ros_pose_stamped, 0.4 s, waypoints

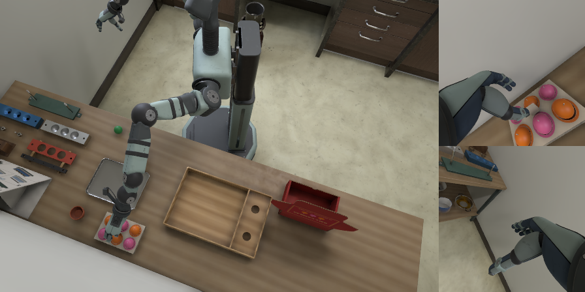R 538 -221 199, 0 0 -100, 100 1 0, 81, tips 13 -10 103, 18 89 104, 3 90 105, -11 90 102. L 436 712 112, 24 6 -97, -31 -94 -14, 52, tips 13 -7 105, 20 -72 106, 5 -71 105, -8 -34 55. Base. Camera 46 899 1354, -2 -40 -92, -100 1 2
right_pose: {position: {x: 0.5383, y: -0.2212, z: 0.1988}, orientation: {x: -0.704, y: -0.710, z: -0.001, w: 0.001}}
right_gripper: {position: 0.0806}
right_thumb: {thumb_x: 0.0125, thumb_y: -0.0103, thumb_z: 0.1033}
right_index: {index_x: 0.0178, index_y: 0.0890, index_z: 0.1043}
right_middle: {middle_x: 0.0033, middle_y: 0.0896, middle_z: 0.1053}
right_ring: {ring_x: -0.0105, ring_y: 0.0899, ring_z: 0.1022}
left_pose: {position: {x: 0.4356, y: 0.7116, z: 0.1120}, orientation: {x: -0.979, y: 0.164, z: -0.112, w: 0.050}}
left_gripper: {position: 0.0519}
left_thumb: {thumb_x: 0.0126, thumb_y: -0.0071, thumb_z: 0.1048}
left_index: {index_x: 0.0197, index_y: -0.0718, index_z: 0.1056}
left_middle: {middle_x: 0.0053, middle_y: -0.0713, middle_z: 0.1050}
left_ring: {ring_x: -0.0085, ring_y: -0.0341, ring_z: 0.0555}
base: {forward: 0.0000, left: 0.0000, turn_left: 0.000}

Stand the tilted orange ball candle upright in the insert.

right_pose: {position: {x: 0.5384, y: -0.2212, z: 0.1987}, orientation: {x: -0.704, y: -0.710, z: -0.002, w: 0.001}}
left_pose: {position: {x: 0.4378, y: 0.7096, z: 0.0994}, orientation: {x: -0.975, y: 0.186, z: -0.109, w: 0.052}}
left_gripper: {position: 0.0520}
left_index: {index_x: 0.0201, index_y: -0.0714, index_z: 0.1056}
left_middle: {middle_x: 0.0052, middle_y: -0.0715, middle_z: 0.1050}
left_ring: {ring_x: -0.0085, ring_y: -0.0339, ring_z: 0.0551}
base: {forward: 0.0001, left: 0.0001, turn_left: 0.000}
